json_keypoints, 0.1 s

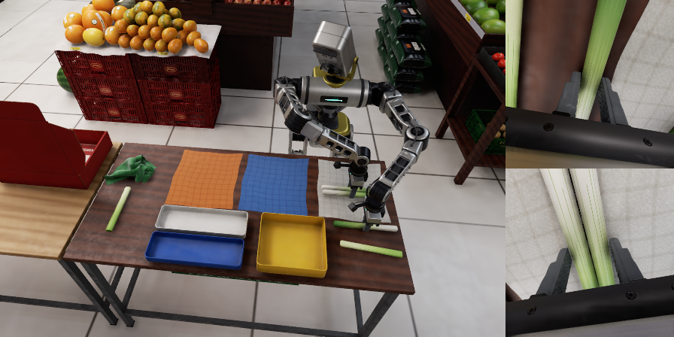R 395 102 25, 0 0 -100, -100 1 0, 50. L 570 143 20, 0 0 -100, -100 1 0, 24. Base. Camera 1389 -234 1159, -69 -7 -72, -10 100 0
{"right": {"points": [395.7, 101.6, 144.6, 430.2, 101.9, 24.5, 360.4, 102.4, 24.8]}, "left": {"points": [570.1, 142.5, 139.7, 548.2, 142.7, 19.7, 592.4, 142.4, 19.7]}, "base": [0.0, 0.0, 0.000]}

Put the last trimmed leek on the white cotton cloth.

{"right": {"points": [397.6, 101.8, 144.6, 430.2, 102.1, 24.5, 364.2, 102.5, 24.7]}, "left": {"points": [570.0, 142.4, 139.6, 553.0, 142.6, 19.5, 587.5, 142.4, 19.6]}, "base": [-0.2, 0.0, 0.000]}
